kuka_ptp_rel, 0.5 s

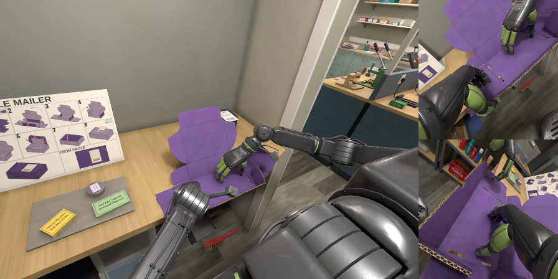R joints 55 16 -67 79 78 -63 -45, 469 46 876, 6 2 -100, -7 100 1, 86, tips 15 -5 124, 21 97 125, 4 96 125, -13 97 122, -28 98 106. L joints -4 64 -19 134 35 -57 47, 367 235 903, 3 -17 -98, -99 15 -6, 50, tips 15 -14 124, 21 -79 125, 4 -79 125, -13 -80 121, -27 -82 109. Torso joints 472. Base. Camera 8 404 1454, 73 -37 -58, -39 -91 10

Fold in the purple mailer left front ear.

R: PTP_REL {A1 0.00, A2 0.00, A3 -0.01, A4 0.05, A5 -0.03, A6 0.00, A7 0.05}
R: GRIP(81.9)
R: SET_thumb({thumb_x 0.0, thumb_y 2.4, thumb_z 0.4})
R: SET_index({index_x 0.1, index_y -0.1, index_z 1.0})
R: SET_middle({middle_x 0.2, middle_y 1.8, middle_z 0.2})
L: PTP_REL {A1 19.46, A2 -22.10, A3 -12.21, A4 -10.31, A5 -14.60, A6 -22.94, A7 5.46}
